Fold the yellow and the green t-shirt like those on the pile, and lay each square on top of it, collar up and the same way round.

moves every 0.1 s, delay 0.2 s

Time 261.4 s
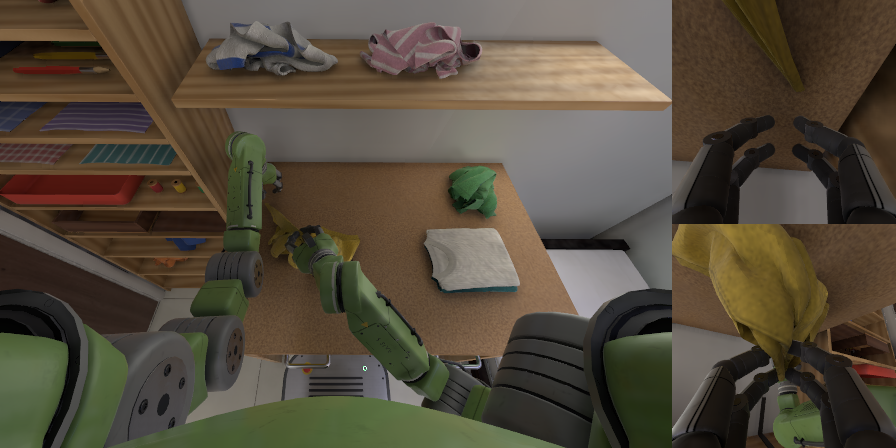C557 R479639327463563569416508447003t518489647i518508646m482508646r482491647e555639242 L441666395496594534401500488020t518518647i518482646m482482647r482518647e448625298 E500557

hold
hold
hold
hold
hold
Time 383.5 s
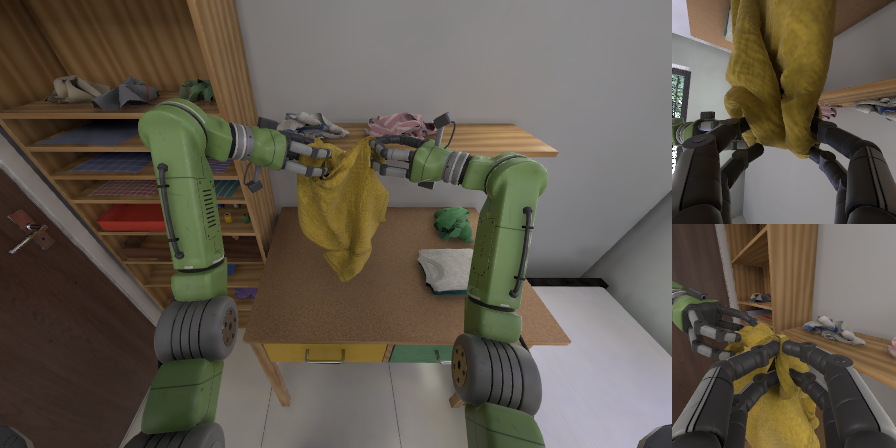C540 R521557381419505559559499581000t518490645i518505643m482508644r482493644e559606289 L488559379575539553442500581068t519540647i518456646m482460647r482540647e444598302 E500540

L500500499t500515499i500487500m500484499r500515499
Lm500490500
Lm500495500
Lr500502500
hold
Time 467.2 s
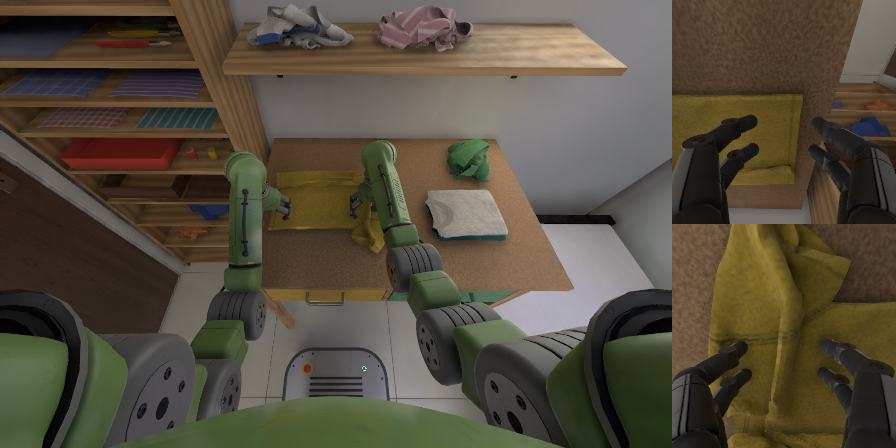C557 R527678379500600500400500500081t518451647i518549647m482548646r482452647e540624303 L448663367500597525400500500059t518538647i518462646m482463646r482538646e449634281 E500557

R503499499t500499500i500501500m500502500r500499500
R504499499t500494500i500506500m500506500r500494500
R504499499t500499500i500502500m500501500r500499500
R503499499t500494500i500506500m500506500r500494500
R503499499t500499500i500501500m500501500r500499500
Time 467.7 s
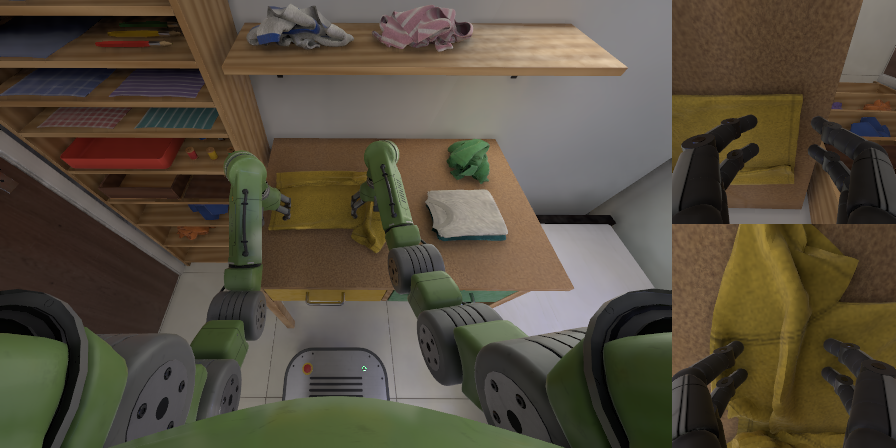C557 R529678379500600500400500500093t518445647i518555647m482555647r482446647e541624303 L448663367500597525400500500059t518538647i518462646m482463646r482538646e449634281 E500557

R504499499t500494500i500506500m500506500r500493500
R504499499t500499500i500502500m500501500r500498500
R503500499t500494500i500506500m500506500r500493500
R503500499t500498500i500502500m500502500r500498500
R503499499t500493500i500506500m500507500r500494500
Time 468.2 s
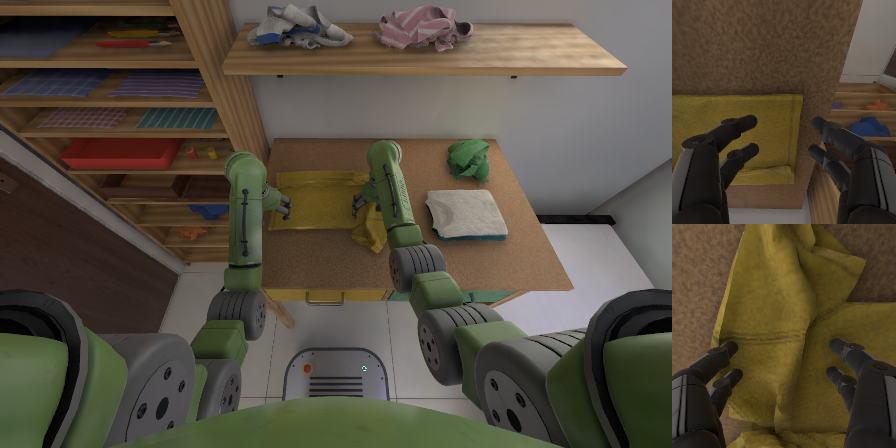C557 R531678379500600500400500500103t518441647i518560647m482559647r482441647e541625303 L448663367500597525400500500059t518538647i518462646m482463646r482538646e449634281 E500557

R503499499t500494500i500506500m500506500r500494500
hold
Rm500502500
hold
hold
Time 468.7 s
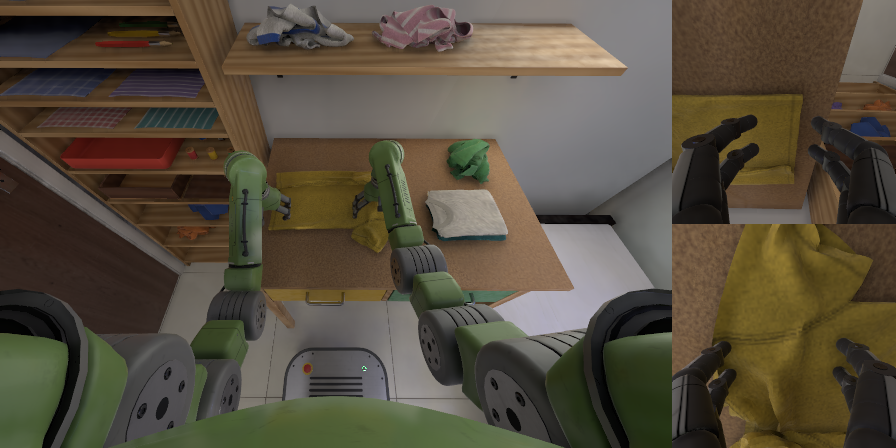C557 R532678379500600500400500500119t518432647i518568647m482568647r482432647e542625303 L448663367500597525400500500059t518538647i518462646m482463646r482538646e449634281 E500557

R501488498t500501500i500499500m500499500r500501500
R501477497t500504500i500498500m500498500
R500474494503500500500t500506500i500496500m500495500r500504500
R500477489506500500500t500507500i500494500m500493500r500506500
R500480482507500500500t500509500i500489500m500489500r500510500
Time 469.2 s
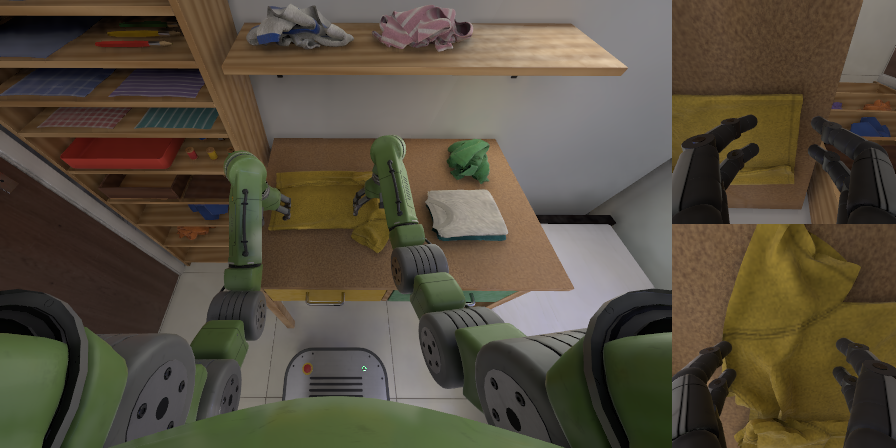C557 R532671378500600502400500500113t518436647i518565647m482565647r482434647e542624301 L448663367500597525400500500059t518538647i518462646m482463646r482538646e449634281 E500557

R500481476508500500500t500507500i500489500m500489500r500510500
R500483469508500500500t500506500i500489500m500489500r500510500
R499485463508500500500t500505500i500489500m500489500r500510500
R499488456508500500500t500505500i500489500m500489500r500510500
R500491454508500500500t500506500i500489500m500489500r500510500
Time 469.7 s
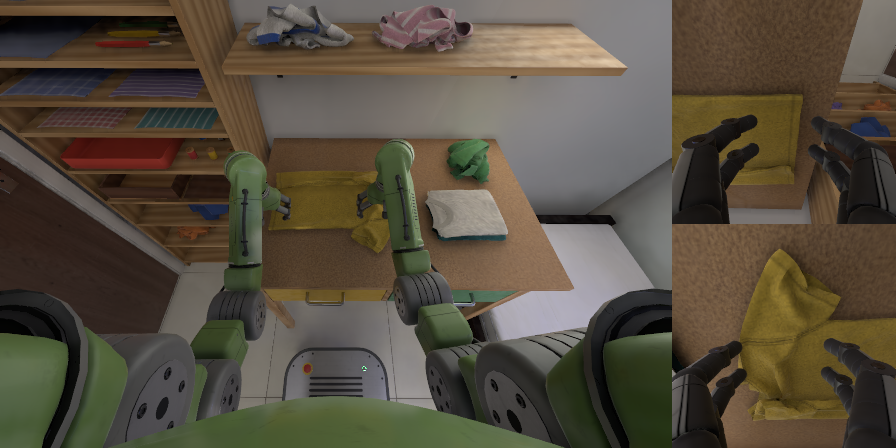C557 R532661365500598518400500500086t518447647i518549647m482549647r482449647e543630284 L448663367500597525400500500059t518538647i518462646m482463646r482538646e449634281 E500557

R500495469t500508500i500496500m500495500r500510500
Rt500508500i500495500m500496500r500504500
Rt500508500r500504500
Rt500501500i500492499m500492499r500507499 L500501501
Rt500509499i500481497m500481497r500520497
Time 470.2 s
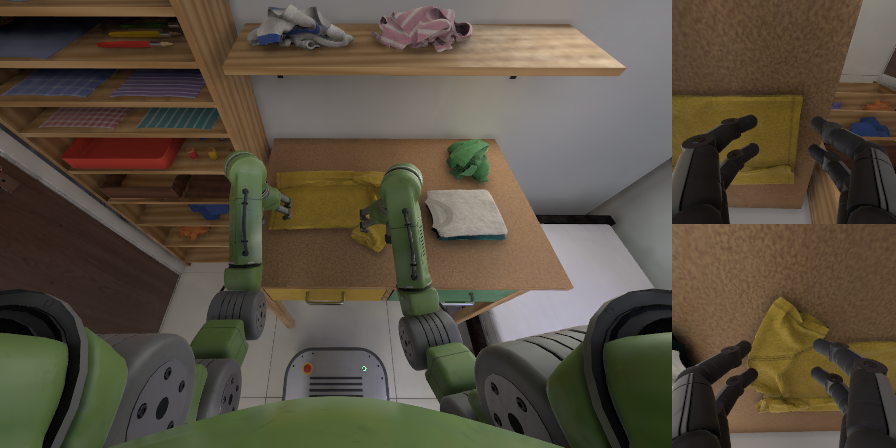C557 R532659354500597525400500500064t518459647i518539647m482539647r482460647e544634271 L448663368500597525400500500059t518538647i518462646m482463646r482538646e449634282 E500557

Rt500502500i500499500m500498500r500502500
R500500497502503499500i500506501m500506501r500494501 L501499499502500500500
R498501496505508498500t500498500i500510501m500510501r500490501 L503501500505500500500
R497502496507512498500 L505504502507500500500
R497504497507513498500 L504505502507500500500
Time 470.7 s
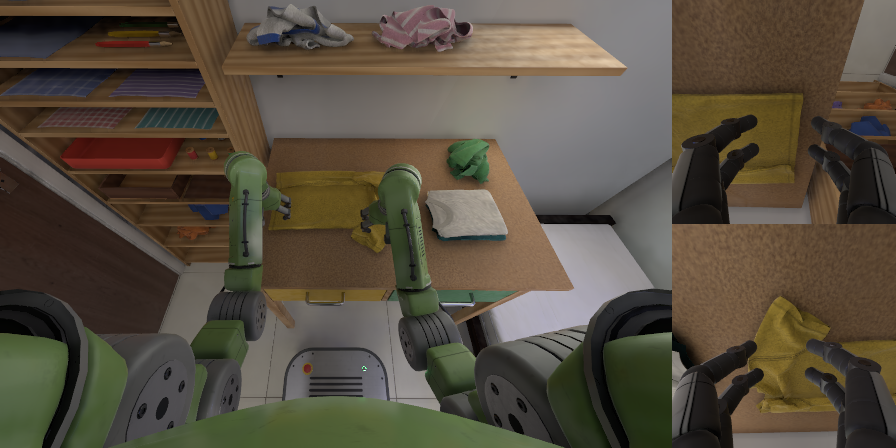C557 R531659353502596527400501505058t518462647i518536647m482536647r482464647e544635269 L449663368500596528400500500059t518538647i518462646m482463646r482538646e449635280 E500557

R498506497507513498500t500501500 L504506502507500500500
R498507497507513498500 L503506501507500500500
R498508497507513498500r500501500 L503507501508500500500i500501500
R498510497507513498500 L503508500508500500500
R498511497508513498500 L502508500508500500500
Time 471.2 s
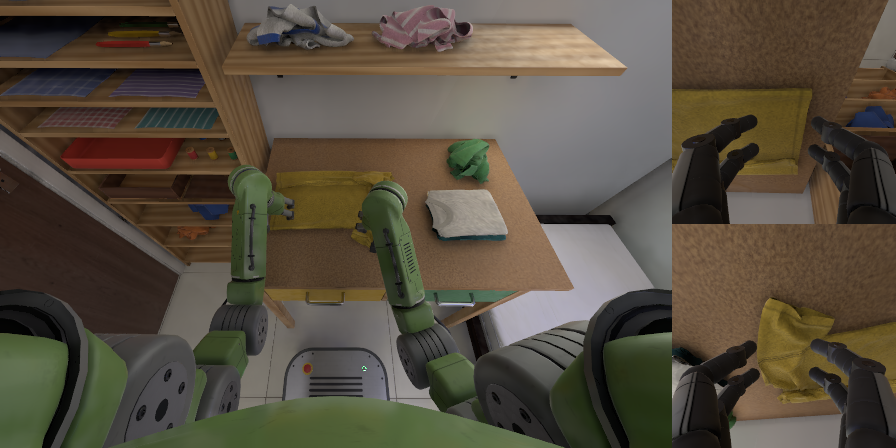C557 R531663352514592537404502529059t518463647i518538647m482538647r482462647e544639263 L451667370500592539400500500059t518538647i518462646m482463646r482538646e450639274 E500557

R498511498508513498500 L502509500507500500500
R499512498507512498500i500499500m500499500 L501509500507500500500t500499500m500501500r500499500
R499514499506510498500 L501510499506500500500
R499516499504507499500 L500510498505500500500
R500519499 L500511499
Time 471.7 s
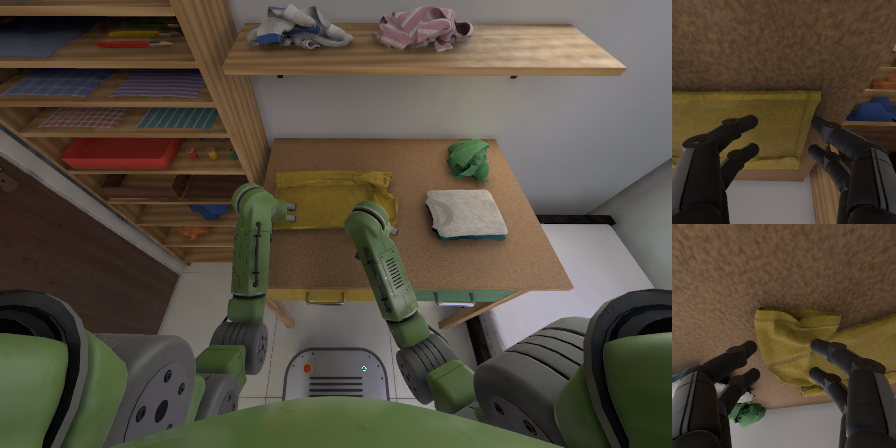C557 R530669352526586544414501550059t518463647i518537647m482537647r482463647e544642258 L452672371500586550400500500058t518537647i518463646m482463646r482537647e450643266 E500557

R500517499 L500511499
R500511499 L501507499
R500504499
hold
L500500499
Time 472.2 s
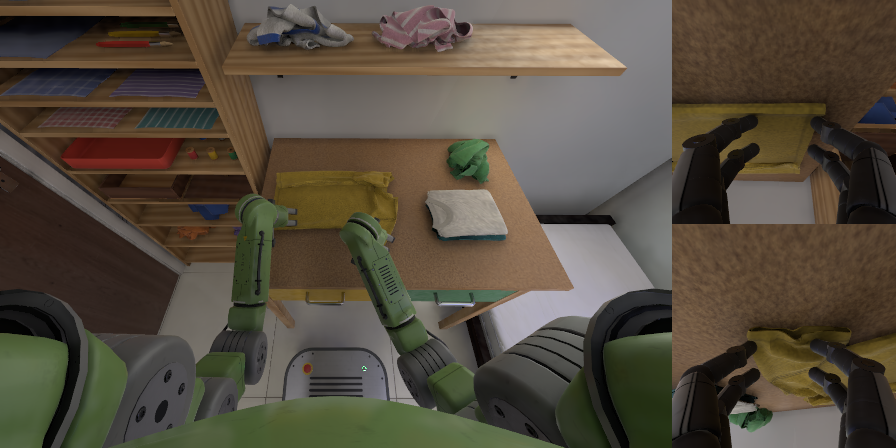C557 R530676352527585544415500553058t518463647i518537647m482537647r482463647e544643257 L452676371500585552400500500058t518537647i518463646m482463646r482537647e450644264 E500557

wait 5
R500500500
hold
hold
hold
Rt500503500i500496500m500496500r500504500 Lt500498500i500503500m500504500r500496500
Rt500511498i500485497m500485497r500515497 L501500499t500490498i500514498m500514498r500486498
Rt500520495i500472492m500472492r500528492 Lt500481495i500527493m500527493r500473493
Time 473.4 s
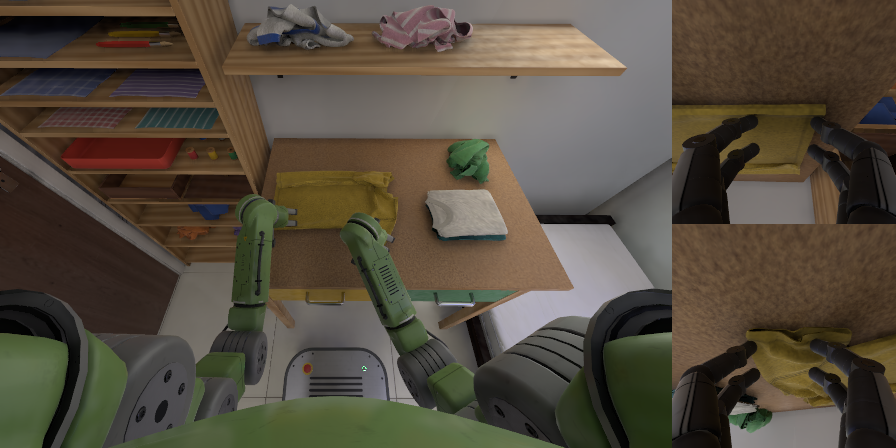C557 R530676352527585544415500552058t518463647i518537647m482537647r482463647e544643257 L452676371501585552400500500058t518537647i518463646m482463646r482537647e450644264 E500557

R499500500t500528491i500462486m500463486r500538485 L502500499t500472491i500538486m500537486r500463486
Rt500520494i500474491m500474491r500526491 Lt500479494i500528490m500527490r500473490
Rt500509498i500489497m500489497r500511497 L502499499t500489498i500513496m500512496r500488496
Rt500500502i500501503m500500502r500500502 Lt500501502i500497503m500501501r500499501
R499499500t500492504i500513506m500511505r500489505 Lt500510504i500485507m500489505r500511505
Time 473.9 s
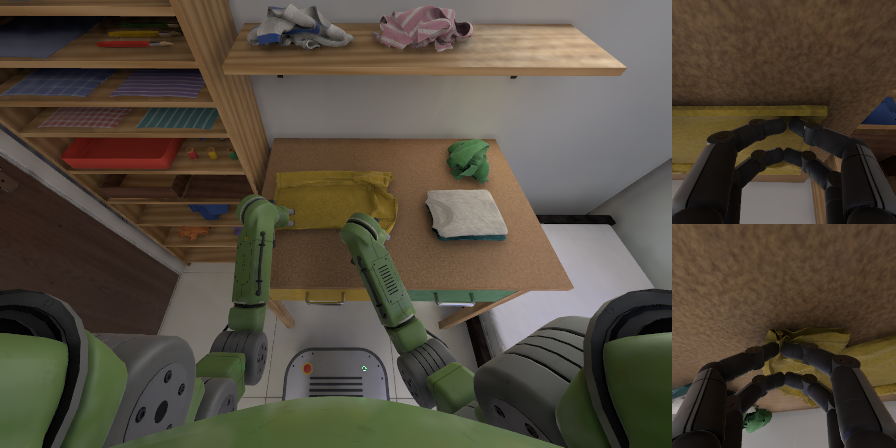C557 R530676352527585544415500552000t518489641i518504638m482506638r482494638e544643257 L452677371500585552400500500000t518510640i518498637m482494638r482506638e450644264 E500557

Rt500489505i500518508m500516507r500484507 L501499499t500512505i500481508m500485507r500515507
Rt500490504i500517506m500515506r500484506 Lt500511504i500483506m500484506r500516506
Rm500509503 L501499500i500490503
hold
Rt500501500i500499500m500499500r500501500 Lt500500501i500499500m500499500r500500501
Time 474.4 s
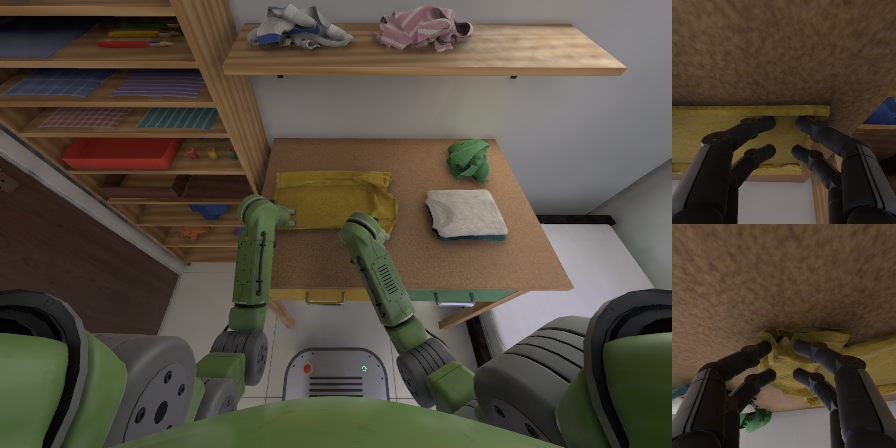C557 R529676353527585544415500552027t518478646i518521646m482521646r482479646e544643257 L453676371501585552400500500026t518522646i518479646m482479646r482521646e450644264 E500557

Rt500505498i500494498m500493498r500507498 L501500499t500495499i500506499m500507499r500493499
Rt500509497i500487496m500486496r500514496 Lt500489497i500514496m500515495r500484495
R499500500t500515494i500478491m500478491r500522491 Lt500482493i500525490m500526490r500474489
Rt500520491i500472486m500472486r500528486 L501499499t500478490i500531485m500531485r500470484
Rt500518492i500476488m500477488r500524488 L502499499t500484493i500522489m500522489r500479489
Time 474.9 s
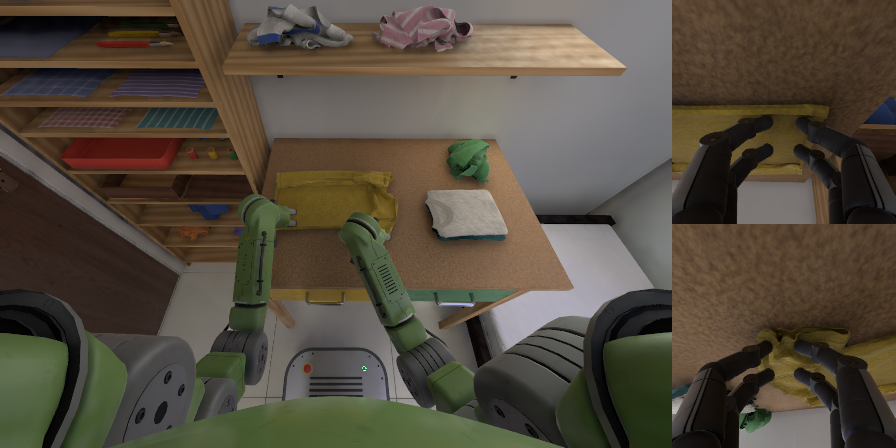C557 R529676353527585544415500552013t518484644i518514644m482513644r482486644e544643257 L453676371500585552400500500013t518515644i518486644m482487644r482513644e450644264 E500557

R500499499m500480490 Lt500491497i500511496m500514494r500486494
Rt500516493i500478489m500479489r500521489 L501499499t500488495i500514494m500517492r500483492
R499499500t500517492i500478488m500478488r500522488 L501499499t500490496i500512495m500514494r500485494
Rt500518491i500477487m500477487r500523487 L502499499t500506504i500491506m500493505r500508505
Rt500519490i500476486m500476486r500524486 Lt500505503i500493504m500495503r500505503
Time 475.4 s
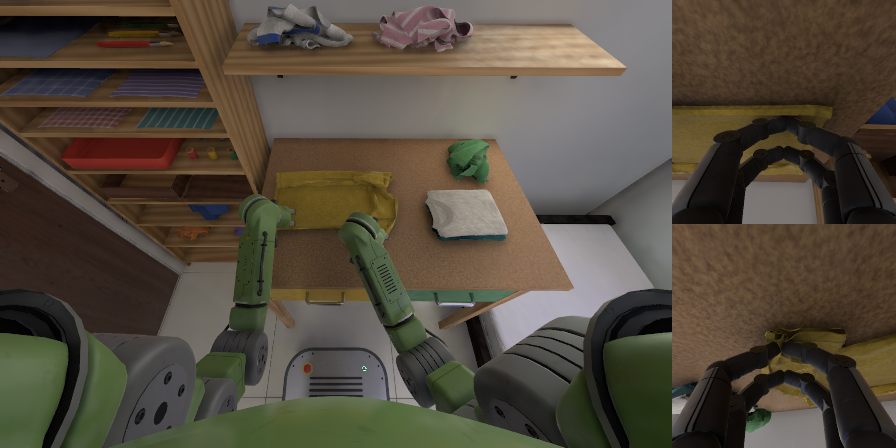C557 R529676353527585544415500552000t518490643i518505642m482505641r482495642e544643258 L454676371501585552400500500000t518507643i518497641m482495642r482505642e450644264 E500557

R500500499 Lt500495498i500507498m500509497r500491497
Rt500519490 Lt500500501i500498502m500498502r500501502
Lt500499500i500501500m500501500r500499500
Rr500524486 Lt500495498i500507497m500508497r500492497
Rt500519490i500476486m500477486 Lt500492497i500512495m500512495r500488495
